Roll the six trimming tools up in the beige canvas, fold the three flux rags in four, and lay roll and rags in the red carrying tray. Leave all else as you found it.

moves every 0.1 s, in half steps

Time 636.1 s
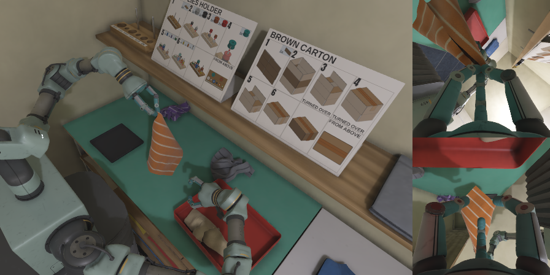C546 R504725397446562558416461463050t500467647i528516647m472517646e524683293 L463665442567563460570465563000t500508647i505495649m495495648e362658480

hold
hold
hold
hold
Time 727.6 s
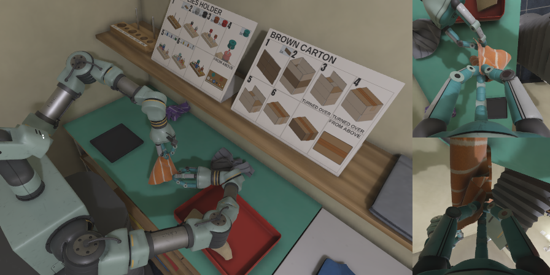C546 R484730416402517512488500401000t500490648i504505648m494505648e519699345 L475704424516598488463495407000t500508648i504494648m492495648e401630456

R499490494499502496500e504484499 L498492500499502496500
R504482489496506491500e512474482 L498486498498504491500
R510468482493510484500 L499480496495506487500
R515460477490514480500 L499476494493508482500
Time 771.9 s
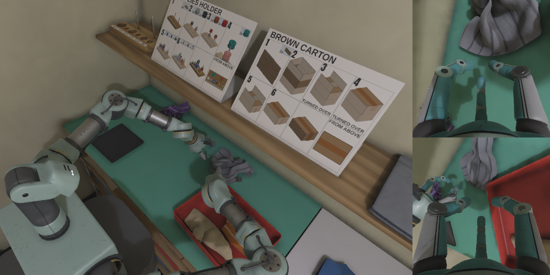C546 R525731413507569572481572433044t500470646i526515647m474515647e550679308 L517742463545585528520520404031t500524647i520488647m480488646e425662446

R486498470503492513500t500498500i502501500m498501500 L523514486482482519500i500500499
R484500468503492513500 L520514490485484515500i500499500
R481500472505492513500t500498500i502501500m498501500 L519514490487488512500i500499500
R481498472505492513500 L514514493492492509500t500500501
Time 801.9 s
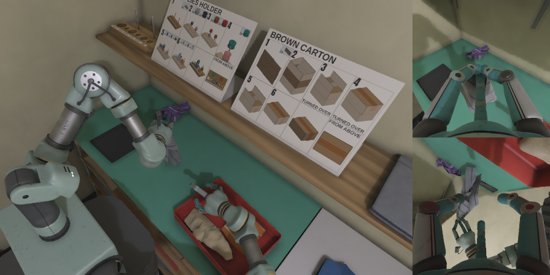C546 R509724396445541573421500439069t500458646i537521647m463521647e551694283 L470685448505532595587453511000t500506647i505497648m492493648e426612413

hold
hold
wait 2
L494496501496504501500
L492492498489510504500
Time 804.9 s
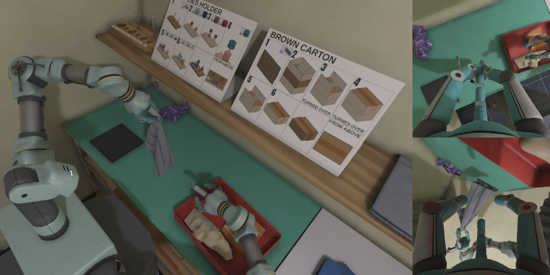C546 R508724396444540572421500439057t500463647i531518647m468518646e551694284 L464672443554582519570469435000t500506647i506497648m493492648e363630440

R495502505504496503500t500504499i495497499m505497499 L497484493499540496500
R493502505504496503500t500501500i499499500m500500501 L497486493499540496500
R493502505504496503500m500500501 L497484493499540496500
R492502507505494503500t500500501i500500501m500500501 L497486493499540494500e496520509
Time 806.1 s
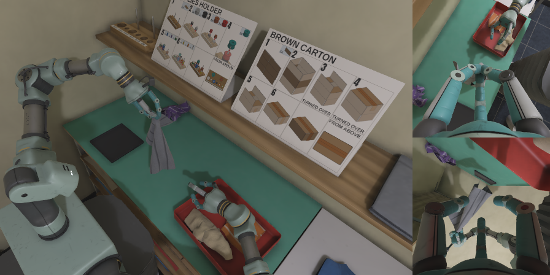C546 R505726400434530569428500431051t500466647i529517647m471517647e548704289 L465666439561576476508464407000t500505647i506497648m493492648e361641446

R492504509505494505500 L502486492502538490500
R493504505504494503500 L502488492502530490500
R496500501 L501492494501518494500
R496498499502498500500
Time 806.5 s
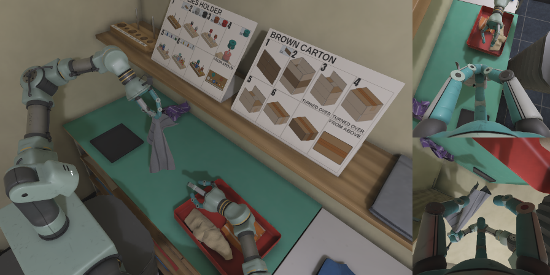C546 R504727402431528567430500428051t500467647i529517647m471516647e547707292 L465665438559573466489465407000t500505647i506497648m493492648e363642447

hold
L498498498
hold
hold
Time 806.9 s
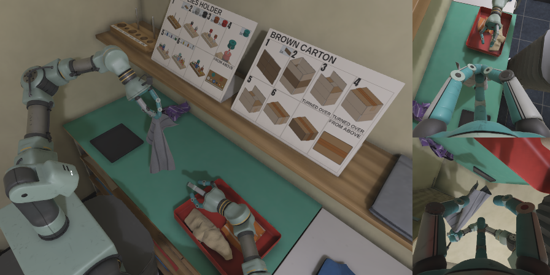C546 R503727402431527567430501428051t500467647i529517647m471516647e547707292 L465664438559573465488465407000t500505647i506497648m493492648e364642447

hold
R500498498
L501498496
R503498496
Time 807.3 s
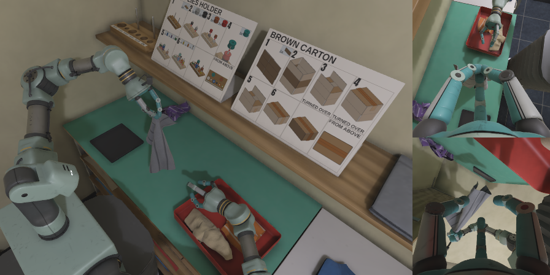C546 R503727402431527567430501428051t500467647i529517647m471516647e547707292 L465664438559573465488465407000t500505647i506497648m493492648e364643447

hold
hold
hold
hold
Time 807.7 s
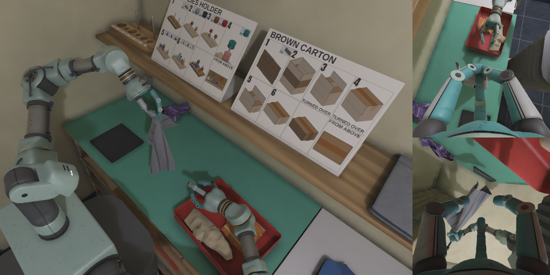C546 R504727402431527567430500428051t500467647i529517647m471516647e547707291 L465665438559573465488465407000t500505647i506497648m493492648e364642447

hold
L498498498
hold
hold
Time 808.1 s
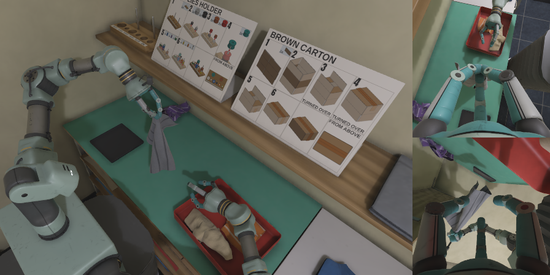C546 R504727402431527567430500428051t500467647i529517647m471516647e547707291 L465665438559573465488465407000t500505647i506497648m493492648e364642447

hold
hold
hold
hold
R498484500505498503500t500501500i499500500 L497480495500496500500
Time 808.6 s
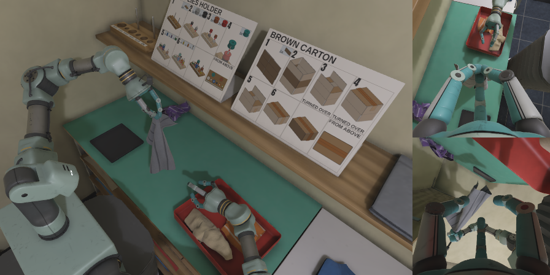C546 R504727402431527567430500428051t500467647i529517647m471516647e547707291 L465665438559573465488465407000t500505647i506497648m493492648e364643447

R496472501513496505500m501499500 L495460495500490500500e500476490
R493454505523494507500t500504499i495497499m506497498 L493432492500482500500
R489440506531492510500t500502500i498499500m502499500 L492414490500476498500
R486432509534492511500t500504499i495497499m505497499 L490402488500472498500
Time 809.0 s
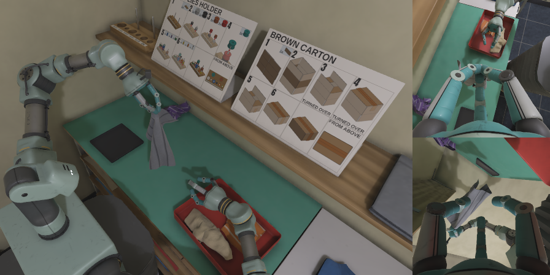C546 R503721403428518567432506427044t500470646i526515646m475515646e546710292 L465656437562573470496465406000t500505647i506497648m493492648e363638445

R483428511538494514500t500501500i499500500m500500501 L488400489500472498500
R481430512538494514500t500503499i496498499m504498499 L488400489498472498500
R479432514538496514500t500499500i501500500m499500500 L490402490498472498500e501448467
R476432515538496514500t500502500i496498499m504498499 L490406490498472498500
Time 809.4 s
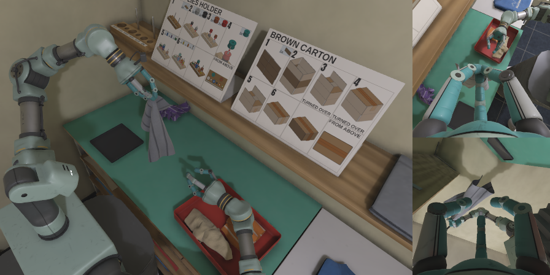C546 R500710405425499566434516426039t500472646i524514646m477513646e543717295 L463641436567572480510465407000t500505647i506497648m493492648e362631441

R476434517538498514500t500500501i500500501m499501501 L490408490500472498500
R474436519538498516500t500503500i496498499m505498499 L490412488500474498500
R473438521538500516500t500500501i501501501m499501501 L490416490500474498500
R470440524537500518500 L490420488500476498500
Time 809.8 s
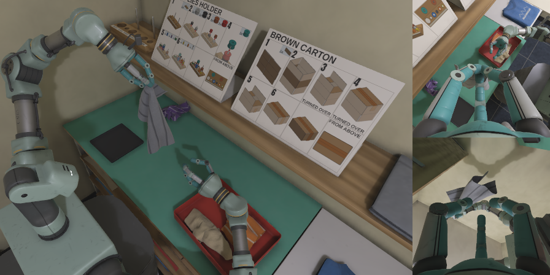C546 R496699408425479563434526430035t500473646i522513646m479513646e538724302 L462626435569571490524464410000t500505647i506497648m493492648e362622435

R466440526537502518500t500500501i501501501 L490422490500476498500
R463440529537504518500t500501500m499500500 L490422490500476498500
R461442531537506520500 L490424490500476498500
R458444534537506520500 L490428488500476498500
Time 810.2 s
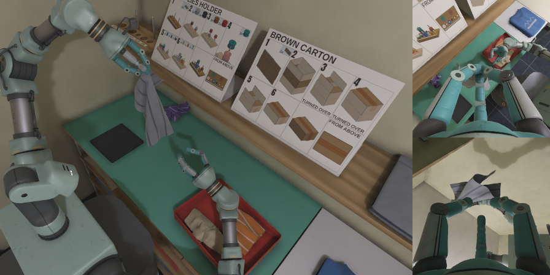C546 R491689413429459557430533437038t500473647i523514647m477513647e530732311 L460614434571571500535464414000t500505647i506497648m493492648e363615429

R454446535537508520500i499499500 L492430488500476498500e521464470
R451446539536508522500 L492434490500478498500e525470477
R449448540534508521500 L492436490500478498500e529474479
R456456536529508518500 L492446490500482498500e524476481
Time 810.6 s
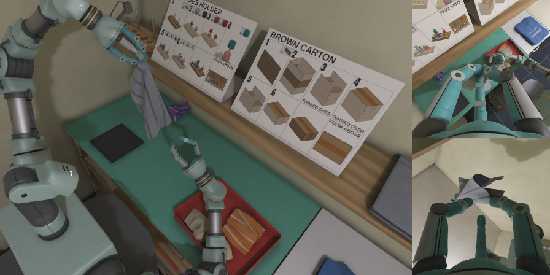C546 R483680419437440550423537447037t500473647i522513647m477513647e518740324 L459604434571570509546464419000t500505647i506497648m493492648e366610424

R464466527523508515500 L494458491500486500500
R478478516
L500486492502496500500
hold
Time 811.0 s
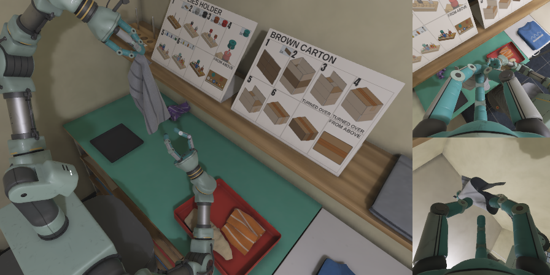C546 R479676423443432545419537454037t500473647i522513647m477513647e509743331 L458599433570570513551463422000t500505647i506497648m493492648e368607422

L501496496
hold
hold
hold
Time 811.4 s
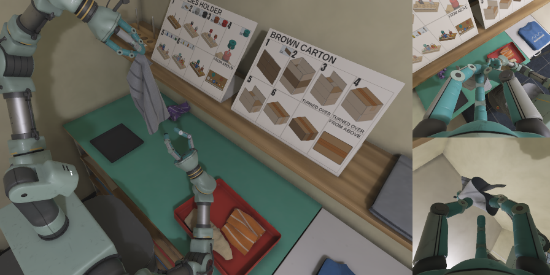C546 R479676423443432546419536454037t500473647i522513647m477513647e509743331 L458598433570570514551464422000t500505647i506497648m493492648e368607422

R499496496
R499496494 L501496494
hold
hold
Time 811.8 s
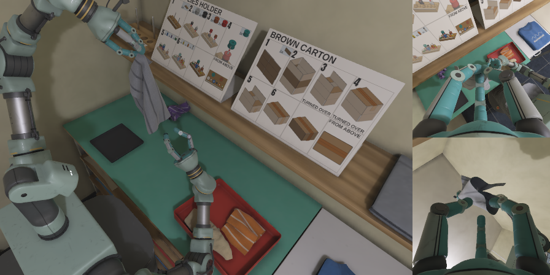C546 R479676423443432545419537454037t500473647i522513647m477513647e509743331 L458598433570570514551464422000t500505647i506497648m493492648e368607421

hold
hold
hold
hold
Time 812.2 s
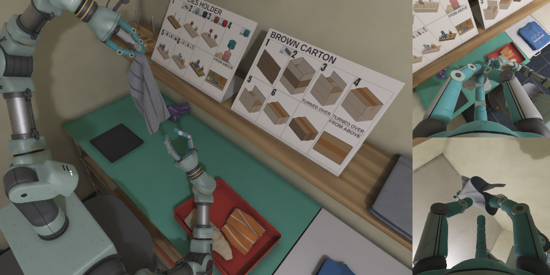C546 R479676423443432546419536454037t500473647i522513647m477513647e509743331 L458598433570570514551464422000t500505647i506497648m493492648e368607421

hold
hold
hold
hold
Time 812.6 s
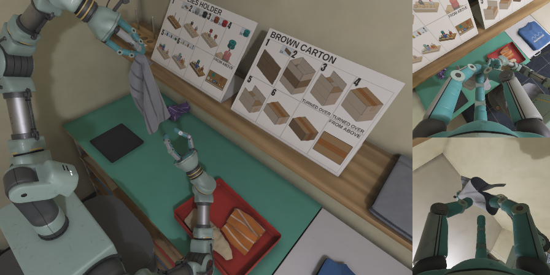C546 R479676423443432546419536454037t500473647i522513647m477513647e509743331 L458598433570570514551464422000t500505647i506497648m493492648e368607421

hold
hold
hold
hold
hold
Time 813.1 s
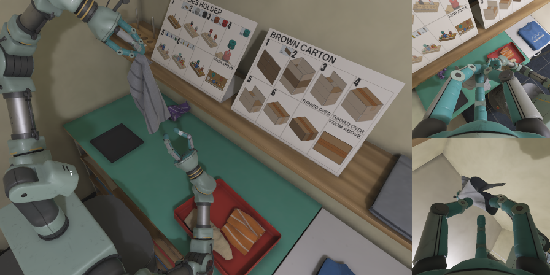C546 R479676423443432546419536454037t500473647i522513647m477513647e509743331 L458598433570570514551464422000t500505647i506497648m493492648e368607421

hold
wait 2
R495494505502502500500
R491490514502506502500
R484484525504510503500
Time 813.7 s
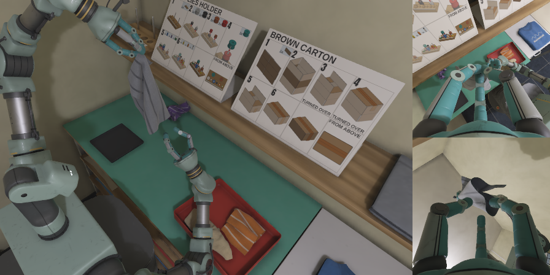C546 R478675424444431546419536455037t500473647i522513647m477513647e508743332 L458598433570570514551464422000t500505647i506497648m493492648e368607421

R479480530504514503500
R479478530504514503500
R483476525502512502500
R489474514
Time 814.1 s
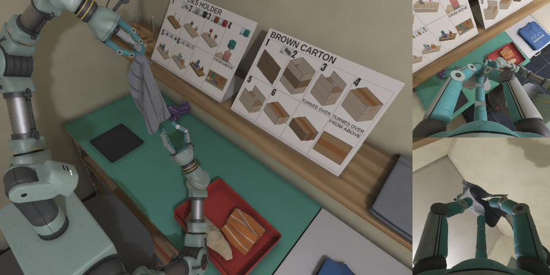C546 R475672430448430548415536461037t500473647i522513647m477513647e503743337 L458598433570570514551464422000t500505647i506497648m493492648e368607421

R492472507
R496470501
R496470499
R498470500
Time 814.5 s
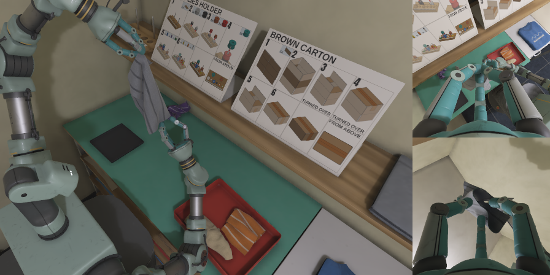C546 R475668431449429549414536463037t500473647i522513647m477513647e504741339 L458598433570570514551464422000t500505647i506497648m493492648e368607421

R498468498
R498470498
R499476496
R499484496
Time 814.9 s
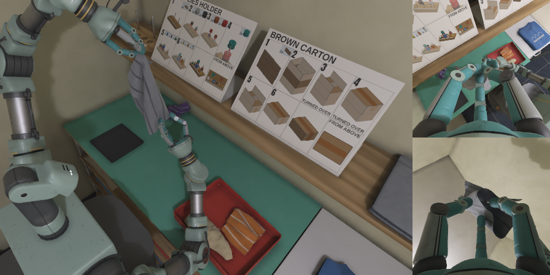C546 R474664431449429549414536462037t500473647i522513647m477513647e505739340 L458598433570570514551464422000t500505647i506497648m493492648e368607421

hold
hold
hold
Rt500505500i496498500m504498500
Rt500506500
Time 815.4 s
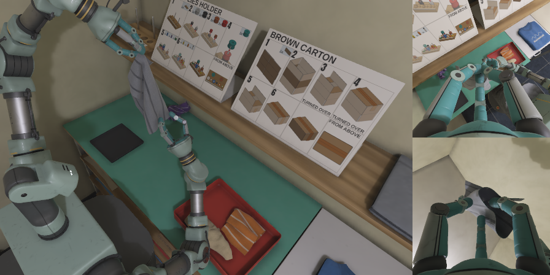C546 R474663431449430549414536463035t500474647i522513647m477513647e505739340 L458598433570570514551464422000t500505647i506497648m493492648e368607421

Rt500506500i496497500m504497500
Rt500506500i496497500m504497500
Rt500506500i496497500m504497500
Rt500506500i495498500m505498500
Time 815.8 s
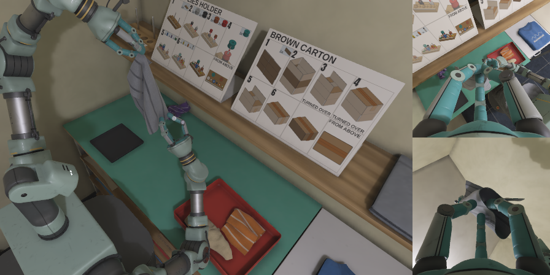C546 R474663431449429549414536463021t500483647i517509647m483510647e505739340 L458598433570570514551464422000t500505647i506497648m493492648e368607421

Rt500506500i495498500m505498500
Rt500506500i495497500m505498500
Rt500506500i495497500m505497500
Rt500506500i495497500m505497500
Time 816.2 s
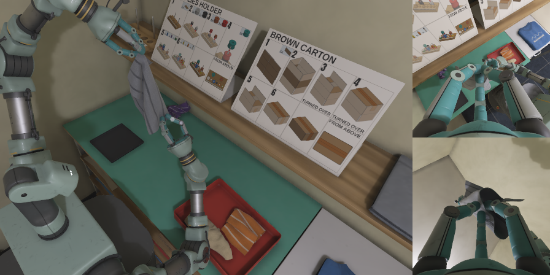C546 R474663431449429549414536463008t500490647i511506647m488507647e505739340 L458598433570570514551464422000t500505647i506497648m493492648e368607421

Rt500506500i495497500m505497500
Rt500506499i495497499m505497499
Rt500507499i494496499m505497500
Ri497498498m505497499
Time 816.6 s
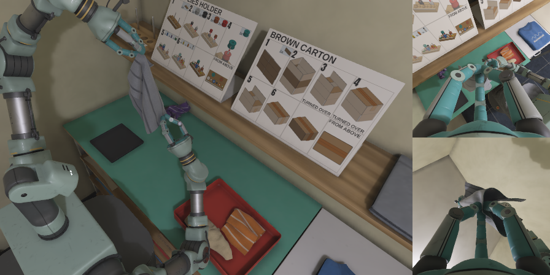C546 R474663431449429549414536463002t500494649i509506649m492505648e505739340 L458598433570570514551464422000t500505647i506497648m493492648e368607421

Rt500503498m506496499
Rm507495499
Rt500510495i489492494m509494494
Rt500520489i476486484m521488484
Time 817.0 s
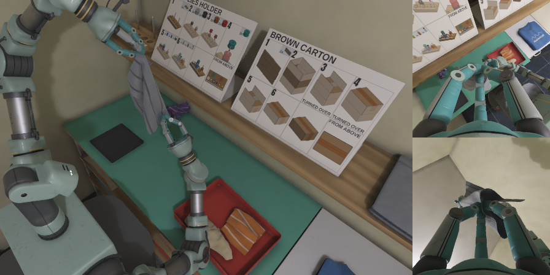C546 R474663431449429549414536463000t500494648i510506648m494503649e505739340 L458598433570570514551464422000t500505647i506497648m493492648e368607421

Rt500529481i466480472m531483471
Rt500530479i464478468m533481468
hold
hold
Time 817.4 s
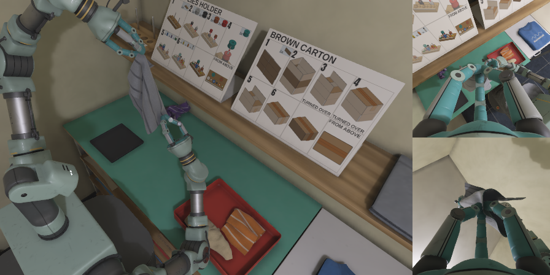C546 R474663431449429549414536463000t500496648i509507648m494504648e505739340 L458598433570570514551464422000t500505647i506497648m493492648e368607421

hold
hold
hold
hold
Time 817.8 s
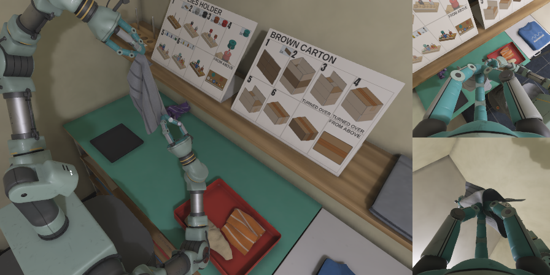C546 R474663431449429549414536463000t500496648i509507648m494504648e505739340 L458598433570570514551464422000t500505647i506497648m493492648e368607421

hold
hold
hold
hold
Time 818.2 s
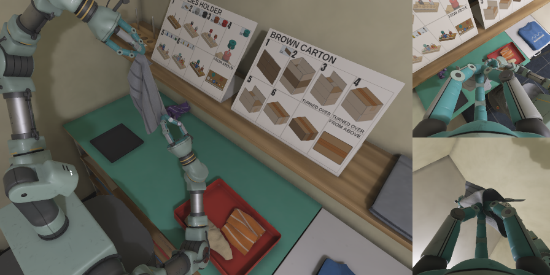C546 R474663431449429549414536463000t500496648i509507648m494504648e505739340 L458598433570570514551464422000t500505647i506497648m493492648e368607421

hold
hold
hold
hold
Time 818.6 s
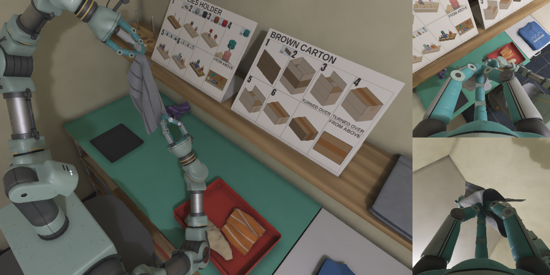C546 R474663431449429549414536463000t500496648i509507648m494504648e505739340 L458598433570570514551464422000t500505647i506497648m493492648e368607421

hold
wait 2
R506504493496500497500 L493508503500502498500
R510510490491500492500 L485522511498506498500
R519520486485502485500 L475542523499510496500
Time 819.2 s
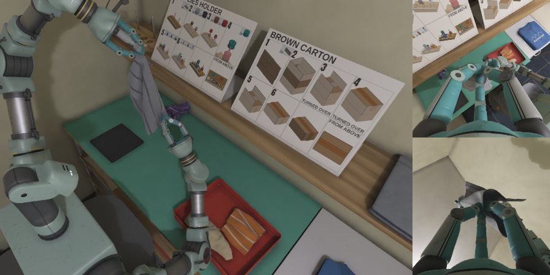C546 R475664431448431550415536462000t500496648i509507648m494504648e507738339 L458600434571569513550464421000t500505647i506497648m493492648e366608423

R524526485480502479500 L468556534499512494500
R526530483476502477500 L463566539500514492500
R526528483477500475500 L463570539500516492500
R524526483477500475500 L464572537499516494500
